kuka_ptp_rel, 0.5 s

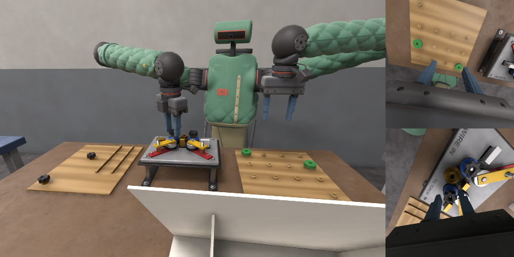R joints 114 42 -107 105 107 -86 -85, 750 -162 129, -2 -2 -100, 56 83 -2, 38. L joints 123 44 -110 110 -68 86 69, 707 172 189, 0 0 -100, 14 -99 0, 60. Torso joints 531. Camera 1300 44 376, -90 -22 -38, -23 97 -1

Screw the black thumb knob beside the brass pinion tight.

R: PTP_REL {A1 -0.98, A2 0.16, A3 1.19, A4 0.07, A5 -0.75, A6 -0.75, A7 -16.90}
R: GRIP(0.4)
L: PTP_REL {A1 -0.05, A2 0.01, A3 -0.04, A4 0.07, A5 -0.07, A6 -0.08, A7 0.05}
SET_torso({t1 1.2})
